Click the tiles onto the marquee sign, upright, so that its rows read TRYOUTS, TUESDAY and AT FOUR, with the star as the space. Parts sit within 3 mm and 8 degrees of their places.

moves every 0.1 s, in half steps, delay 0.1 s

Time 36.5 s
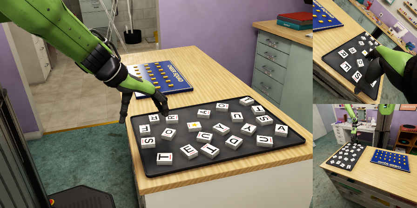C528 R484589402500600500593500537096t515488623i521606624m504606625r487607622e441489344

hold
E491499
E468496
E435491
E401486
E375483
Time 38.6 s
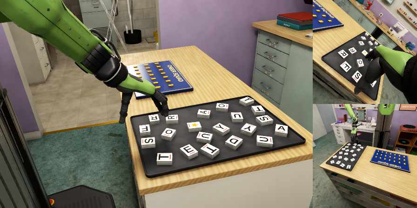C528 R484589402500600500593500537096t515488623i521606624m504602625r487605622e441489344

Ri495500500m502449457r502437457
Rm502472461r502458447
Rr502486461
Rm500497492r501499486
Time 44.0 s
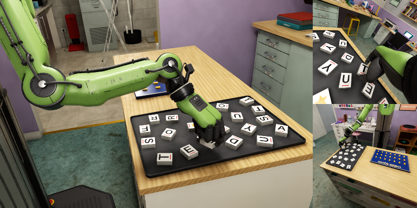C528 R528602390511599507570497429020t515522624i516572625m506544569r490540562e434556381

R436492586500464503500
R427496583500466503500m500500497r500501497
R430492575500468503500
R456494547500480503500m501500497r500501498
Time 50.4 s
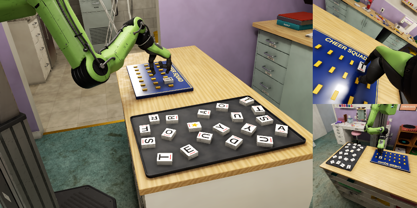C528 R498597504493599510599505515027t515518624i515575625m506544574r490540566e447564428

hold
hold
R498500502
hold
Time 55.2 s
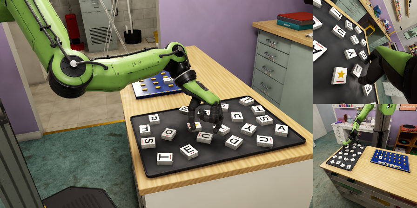C528 R528604403489595470592498461032t515515624i515579625m506544574r490540566e447550386

R501528502t500505500i500496500
R499524498503500501500t500506500i500495500
R500520500503500501500i500495500
Rt500504500i500495500
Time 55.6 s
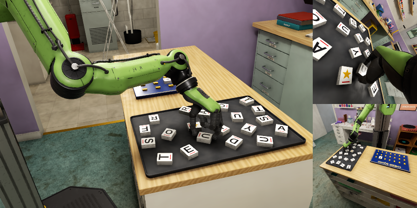C528 R528609403488595473592500461026t515519624i515576625m506544574r490540566e447552389

R498504501t500504500i500496500
Ri500496500
Rt501504499i501495499r500500499
R500492500t501511498i502489498m500500497r500500497
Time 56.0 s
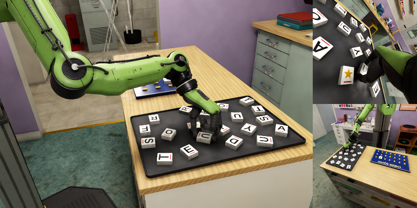C528 R528610403488596473592501461022t515521624i515573625m506544574r490540566e447552389

R500484500497500499500t501516496i502483496
R500470500496500497500m500500497r500500497
R498460501496504497500t501517496i501483496m500500497r500500497
R494454501498514497500i502483496m500500497
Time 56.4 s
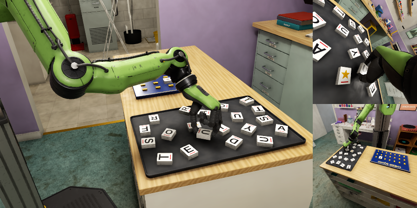C528 R528606403489595472592499461020t515522624i515572625m506544571r490540563e447551388

R485456502500522496500m500500497r500500497
R469474499501528497500m500500497r500501497
R454492496501530502500
R447500495501532502500m500500497r500501497
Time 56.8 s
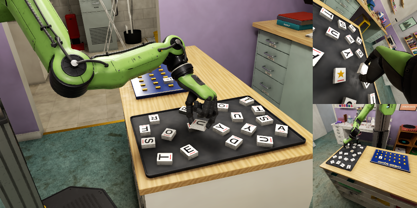C528 R522599403485595474582497443020t515522624i515572625m506544566r490541559e447550386

R447500495499532503500
R447496495497530504500
R451494498497528502500m500501498r500501499
R469496497498518501500
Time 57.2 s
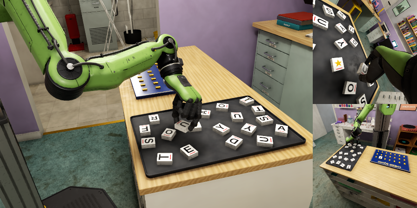C528 R511598402480595477570497428020t515522624i515572625m506544564r490542557e445551386

hold
hold
hold
hold
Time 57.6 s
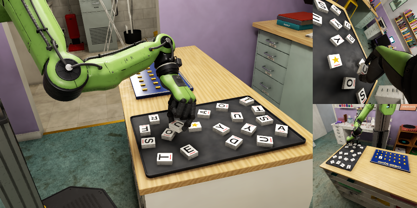C528 R509598402478595477566497425021t515522624i515572625m506545563r490543556e444551386

B500500504
B500500513
B500500523
R501498502 B500500533
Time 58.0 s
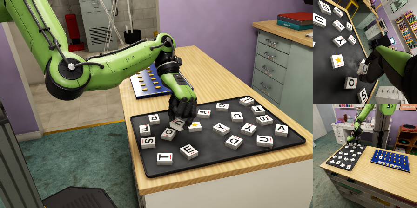C528 R510598407479595477568497427021t515522624i515572625m506545563r490543556e446551388

B500500541
R499498503 B500500550
B500500556
R501500502 B500500563
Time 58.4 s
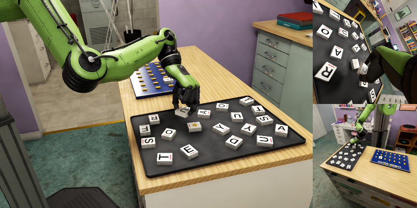C528 R515598424482595474576497436021t515522624i515572625m506545563r490543556e452551396

R501500502 B500500568
B500500574
B500500578
B500500580
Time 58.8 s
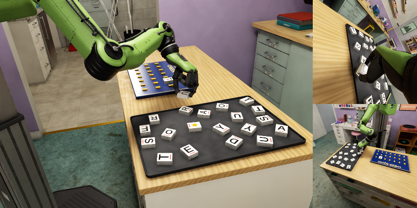C528 R518598455487595471588498453021t515522624i515572625m506545563r490543556e462551414

B500500581
B500500583
B500500582
B500500580
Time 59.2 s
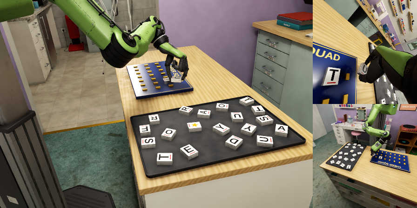C528 R512598491495595469597497476021t515522624i515572625m506545563r490543556e469551438

B500500577
B500500574
B500500569
B500500563
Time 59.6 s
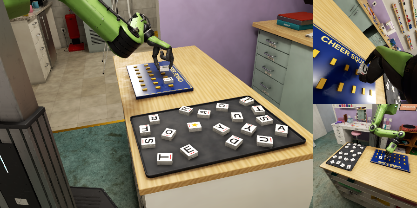C528 R500598523502595468600497498021t515522624i515572625m506545563r490543556e469551461

B500500556
B500500549
B500500540
B500500532
